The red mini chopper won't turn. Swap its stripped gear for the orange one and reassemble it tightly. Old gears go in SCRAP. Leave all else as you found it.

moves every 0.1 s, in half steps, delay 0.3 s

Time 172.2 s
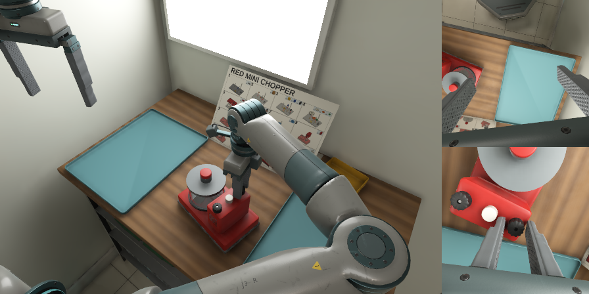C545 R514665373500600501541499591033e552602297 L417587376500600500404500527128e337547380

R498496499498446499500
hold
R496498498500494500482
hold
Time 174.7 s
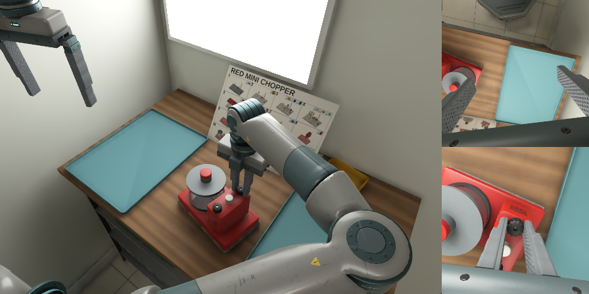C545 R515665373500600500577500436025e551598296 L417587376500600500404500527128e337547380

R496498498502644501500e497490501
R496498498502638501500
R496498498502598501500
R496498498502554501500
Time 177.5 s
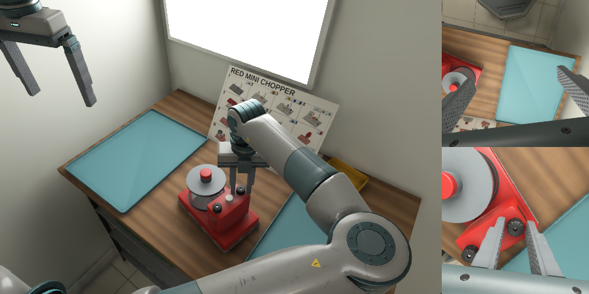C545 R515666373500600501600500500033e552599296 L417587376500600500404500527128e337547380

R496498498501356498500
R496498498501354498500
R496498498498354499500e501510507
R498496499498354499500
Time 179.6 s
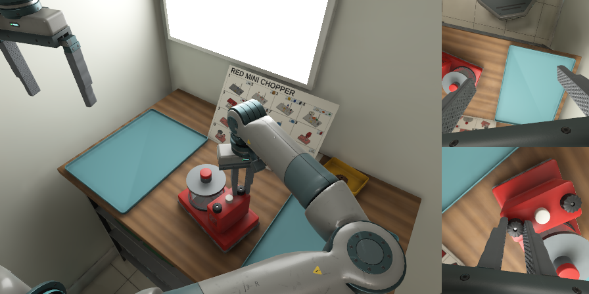C545 R515666373500600501401500487024e553606297 L417587376500600500404500527128e337548380

R498498499500634500500e497488503
R498498499499642502500
R498498499499644502500
R498498499499646502500
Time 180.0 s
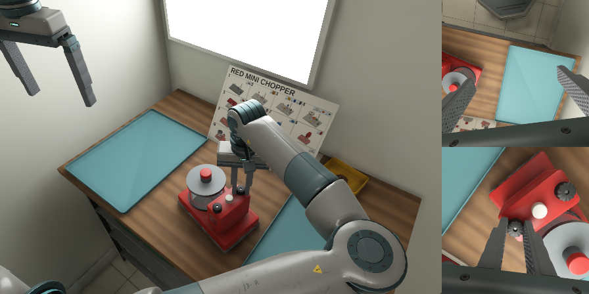C545 R514666373500600501402500518024e553605297 L417587375500600500404500527128e337547380

R498498499500646500500e499492502
R498498499502646501500
R498498499502646501500
R498498499502644501500e498490499
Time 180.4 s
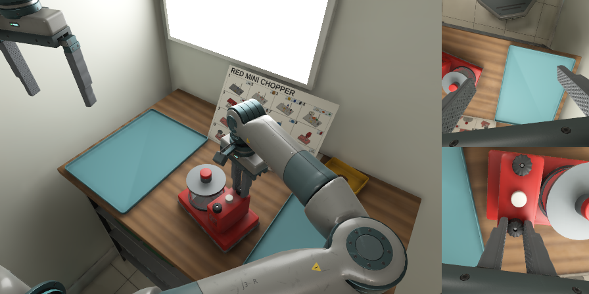C545 R514666373500600500446500584024e552604297 L417587376500600500404500527128e337548380

R499498497502644501500
R499498497502646501500
R499498497502646501500e498492499
R499498497502646501500
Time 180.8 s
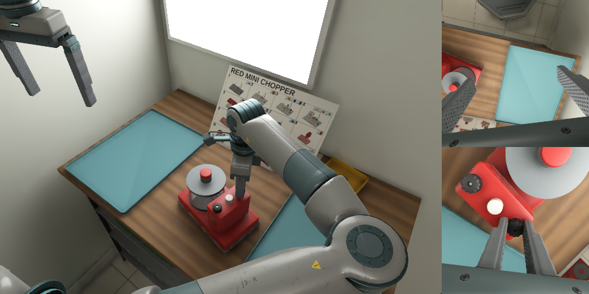C545 R514666373500600500517500599024e552602297 L417587376500600500404500527128e337547380

R497498497500646500500
R497498497500646500500e497488501
R497498497500644500500
R497498497500644500500
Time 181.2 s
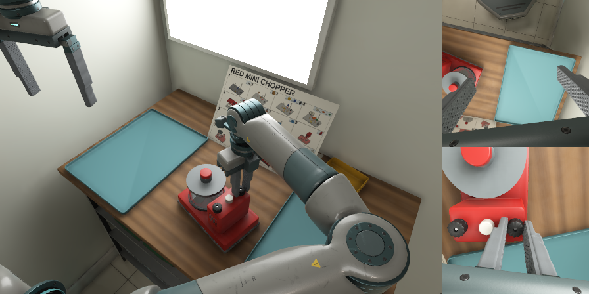C545 R514666373500600500590500545024e552601297 L417587376500600500404500527128e337547380

R497498497502646501500e498492499
R497498497502646501500
R497498497502646501500e496486498
R497498497502644501500
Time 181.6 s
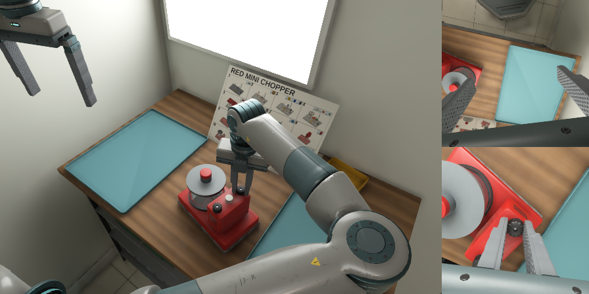C545 R515666373500600500593500463024e551599297 L417587376500600500404500527128e337547380

R497498497502644501500
R496498498502646501500e497490501
R496498498502646501500
R496498498502620501500
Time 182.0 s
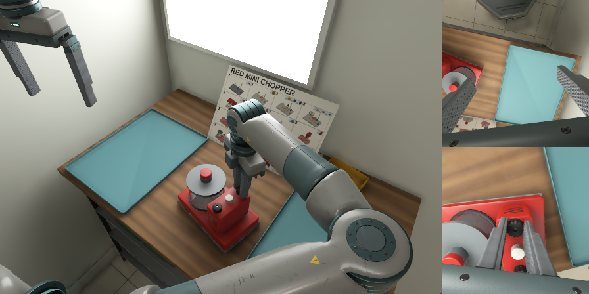C545 R515666373500600500544500410024e551597296 L417587376500600500404500527128e337547380

R496498498502576501500
hold
hold
hold
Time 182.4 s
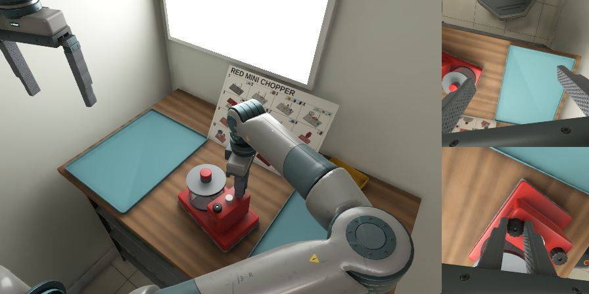C545 R515666373500600500456500410024e551595296 L417587375500600500404500527128e337547380

hold
R496498498500500500510
R496498498500500500509
hold
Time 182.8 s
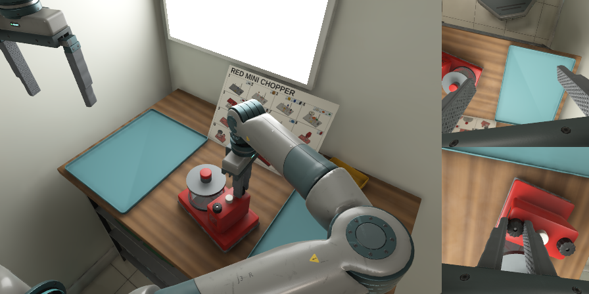C545 R515666373500600500443501418024e551595296 L417587376500600500404500527128e337547380

hold
R498498499502492501500
R498498499502454501500e499500502
R496498498500408500500
R496496498501376498500
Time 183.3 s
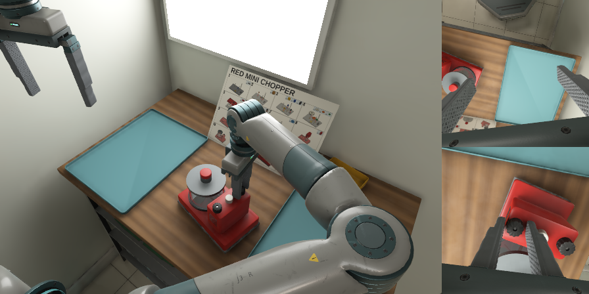C545 R514666373500600500443500418033e551595296 L417587376500600500404500527128e337547380

R496496498501360498500
R498498499501356498500e501508503
R499498497500354500500
R499496497500356500500
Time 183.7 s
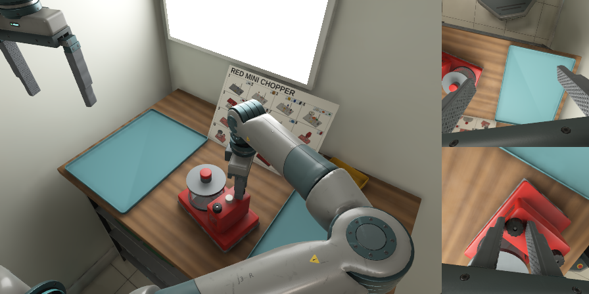C545 R514666373500600501480501402033e551596296 L417587376500600500404500527128e337547380

R499496497500356500500
R498498499501356498500e502512505
R498498499501354498500
R496498498501354498500e500506504
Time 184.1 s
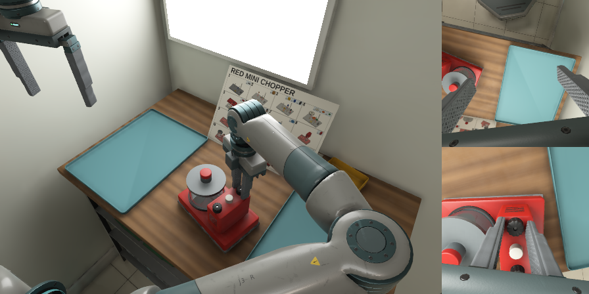C545 R514666373500600501559501419033e551598296 L417587376500600500404500527128e337547380

R496498498500354500500
R496498498500354500500
R498496499500356500500e500506504
R498498499501356498500
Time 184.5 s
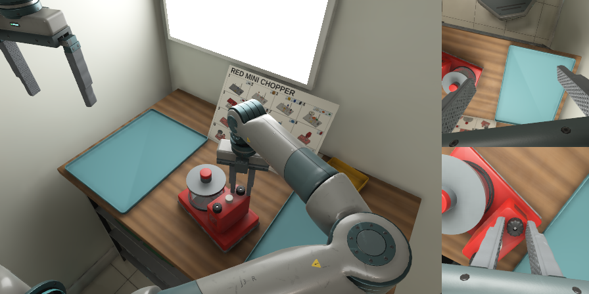C545 R515666373500600501599500490033e552600296 L417587376500600500404500527128e337547380

R496496498501356498500
R496498498501354498500
R496498498498354499500e501510507
R498498499498354499500
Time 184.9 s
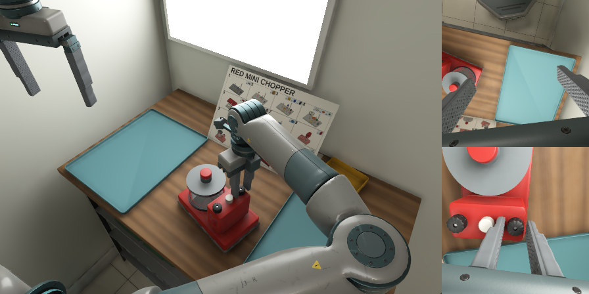C545 R515666373500600501574500567033e552601296 L417587376500600500404500527128e337547380

R498498499498354499500e500504504
R498496499501354498500
R497496497501362498500
R497496497500402500500
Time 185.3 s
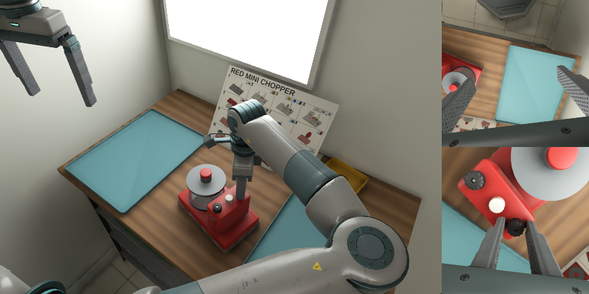C545 R514666373500600500500500600033e552603297 L417587376500600500404500527128e337547380

R496498498500446500500
R498498499
R498498499500496500481
hold
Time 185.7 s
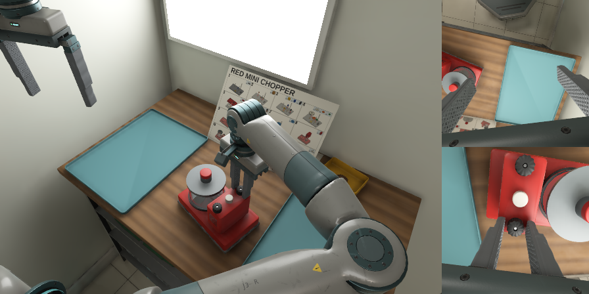C545 R514666373500600501430500571033e552604297 L417587376500600500404500527128e337547380

hold
hold
R498498499500506500500
R498498499500542500500e498494504
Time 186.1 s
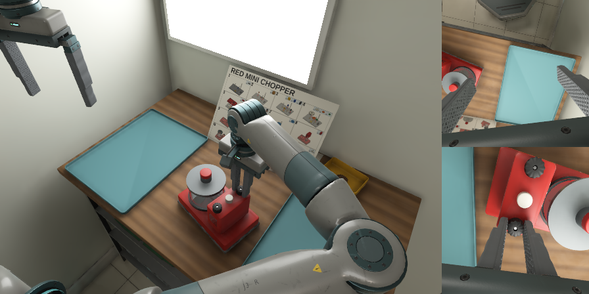C545 R514666373500600501424499565024e552605297 L417587376500600500404500527128e337547380

R498498499500582500500
R498498499500614500500
R498498499500626500500e497490501
R498498499500630500500
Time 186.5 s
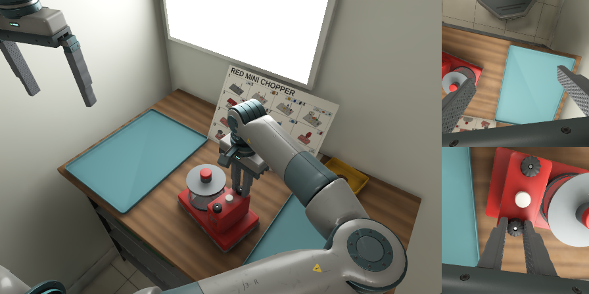C545 R514666373500600501433499574024e552605297 L417587375500600500404500527128e337547380

R496498498500630500500
R497498497500632500500e497488501
R497498497500632500500
R497498497500632500500
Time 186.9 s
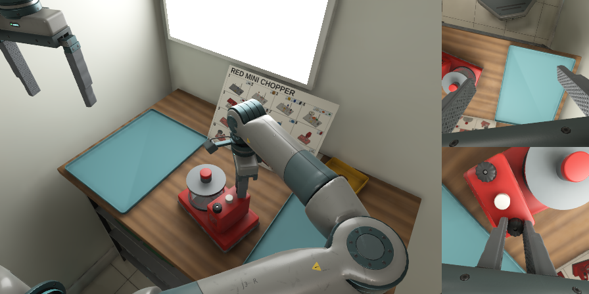C545 R514666373500600501497499600024e552603297 L417587376500600500404500527128e337547380

R497498497500630500500
R497498497501630503500e497492501
R497498497501632503500
R497498497501632503500
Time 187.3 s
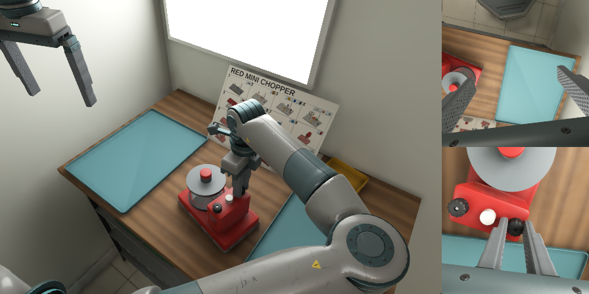C545 R514666373501600501567499574024e552601297 L417587376500600500404500527128e337547380

R497498497499632502500
R497498497499632502500e497488503
R497498497499632502500
R497498497500632500500
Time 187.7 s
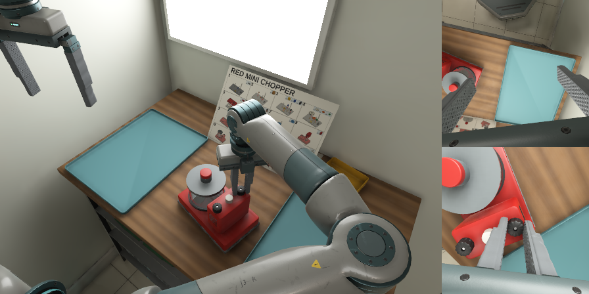C545 R515666373500600501598500517024e552600296 L417587376500600500404500527128e337547380

R497498497500630500500
R497498497500630500500e497490503
R496498498499630502500
R496498498501622503500
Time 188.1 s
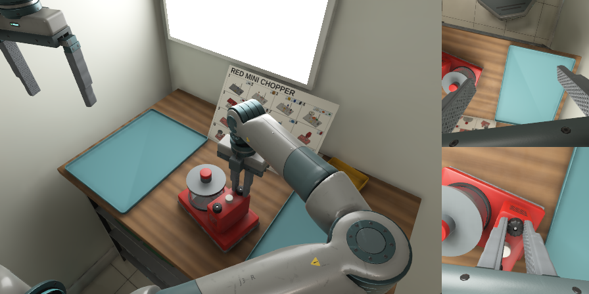C545 R515666373501600501578500437024e551598296 L417587376500600500404500527128e337547380

R496498498502612501500
R496498498500596500500e497488501
R496498498500580500500
R496498498500564500500
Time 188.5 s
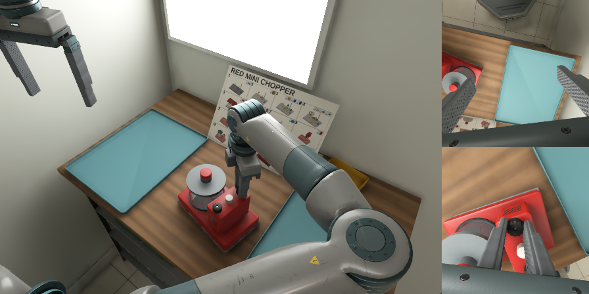C545 R515666373500600500524500403024e551597296 L417587376500600500404500527128e337547380

R496498498500548500500
R498498499500496500500
hold
hold
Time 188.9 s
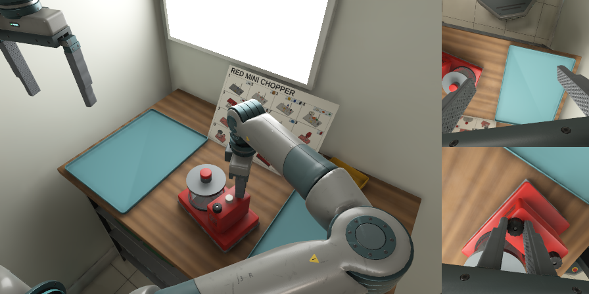C545 R514666373500600500473500404025e551596296 L417587376500600500404500527128e337547380

hold
hold
R496498498500498500511
hold
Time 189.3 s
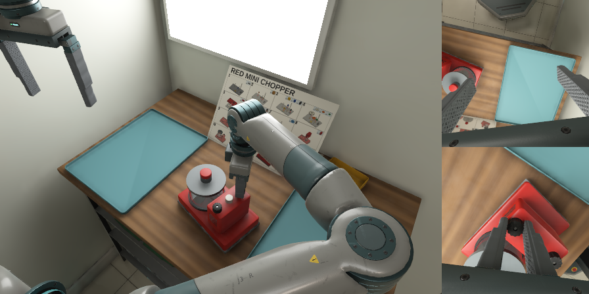C545 R515666373500600500477500403024e551596296 L417587375500600500404500527128e337547380

hold
hold
R498496499
R498480499
R499458497
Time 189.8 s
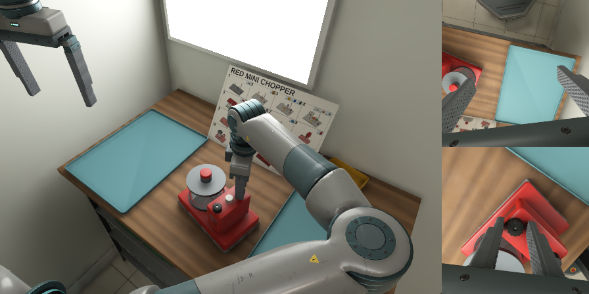C545 R514666373500600500478500402035e551596296 L417587376500600500404500527128e337547380

R495436491
R492422483501500498540
R488412468501500498540e494466480
R486404457500500500533
R485406450
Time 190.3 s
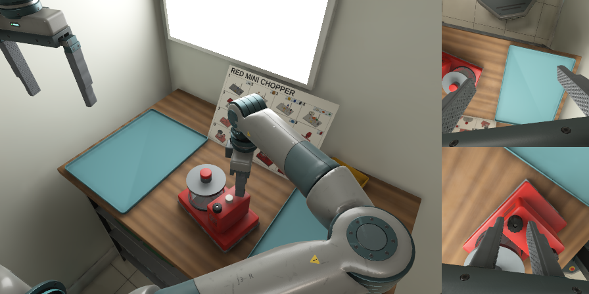C545 R515661373500600500478500402035e550594296 L417587376500600500404500527128e337547380

R485414450
R487432459
R490448469
R491468481
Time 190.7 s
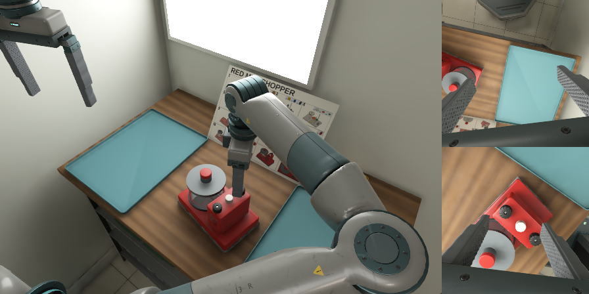C545 R513646367500600501478501402080e550589291 L417587376500600500404500527128e337548380

R494482489
hold
hold
hold
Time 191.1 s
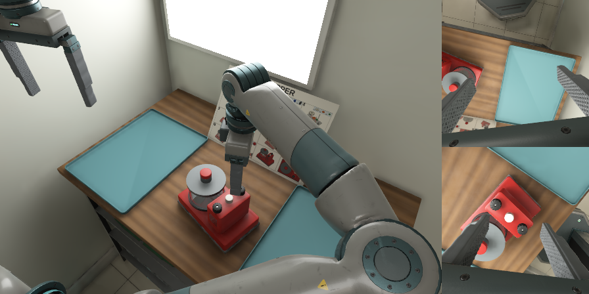C545 R511637362500600501478501402080e550587288 L417587375500600500404500527128e337548380

hold
hold
hold
hold
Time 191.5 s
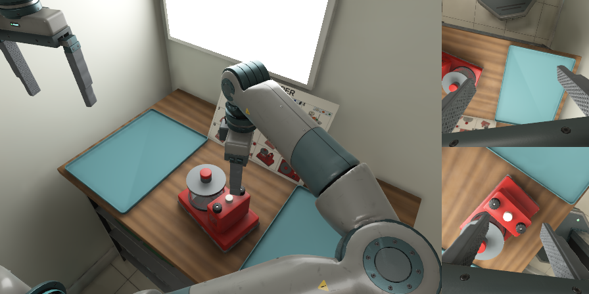C545 R511636361500600500478500402080e549587287 L417587376500600500404500527128e337548380

hold
hold
hold
hold
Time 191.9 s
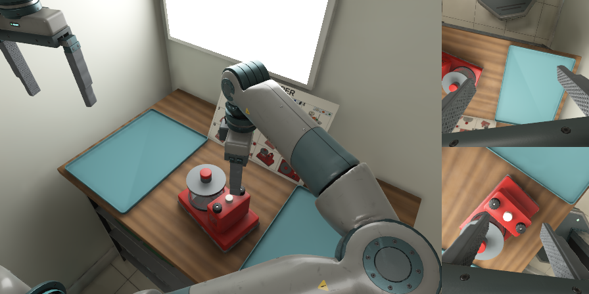C545 R511636361500600500478500402080e549587287 L417587376500600500404500527128e337548380

done
